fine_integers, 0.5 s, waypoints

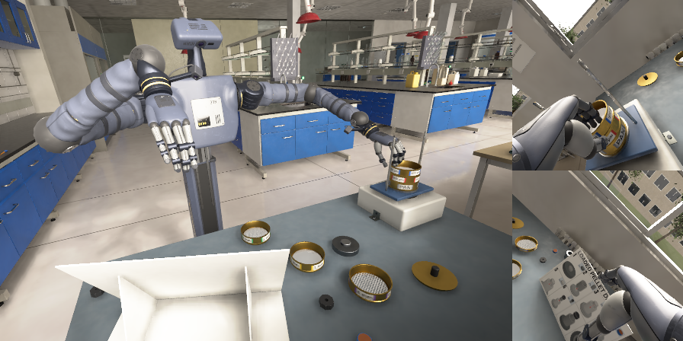R 557 -234 402, 0 0 -100, 100 0 0, 96, tips 15 -12 123, 21 106 124, 4 106 125, -13 107 122, -28 104 102. L 564 553 198, 35 3 -94, -94 1 -35, 24, tips 15 -27 124, 20 -67 125, 4 -66 125, -13 -67 122, -28 -69 109. Base. Camera 1094 -362 574, -80 47 -38, 52 85 -5
55650,-23357,40219,-22205,-22212,14,9600,1492,-1201,12307,2112,10563,12425,394,10631,12533,-1256,10666,12163,-2816,10434,10224,56368,55250,19831,-20135,20164,-3305,2382,1480,-2747,12411,2036,-6685,12485,381,-6573,12488,-1268,-6696,12160,-2751,-6914,10871,0,0,0

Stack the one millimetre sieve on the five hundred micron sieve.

55598,-23397,40243,-22205,-22213,5,9600,1492,-1200,12307,2113,10562,12425,393,10631,12533,-1256,10666,12164,-2816,10434,10224,54929,51113,22519,-20097,20265,-3432,2372,1468,-2748,12411,2032,-6631,12538,385,-6528,12490,-1266,-6671,12159,-2743,-6943,10871,1,0,0
